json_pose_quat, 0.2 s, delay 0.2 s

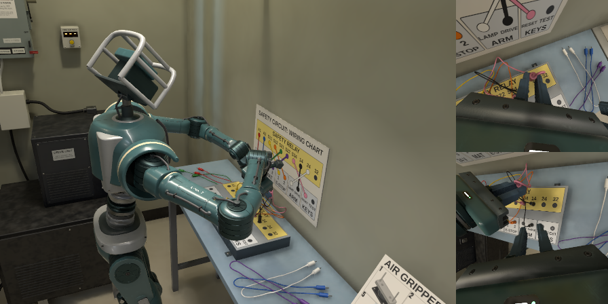R 434 -180 1086, 25 39 -89, 31 -90 -30, 21. L 523 -115 1036, 49 -35 -80, -57 -82 1, 13. Base. Camera -130 -1184 1774, 37 83 -42, 92 -39 3
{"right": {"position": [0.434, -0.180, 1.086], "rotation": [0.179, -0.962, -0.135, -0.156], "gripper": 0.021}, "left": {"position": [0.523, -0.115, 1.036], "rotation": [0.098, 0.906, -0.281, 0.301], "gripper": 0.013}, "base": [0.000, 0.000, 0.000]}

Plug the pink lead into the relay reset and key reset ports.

{"right": {"position": [0.407, -0.273, 1.121], "rotation": [0.237, -0.961, -0.117, -0.084]}, "left": {"position": [0.425, -0.141, 1.037], "rotation": [0.090, 0.910, -0.251, 0.318], "gripper": 0.000}}
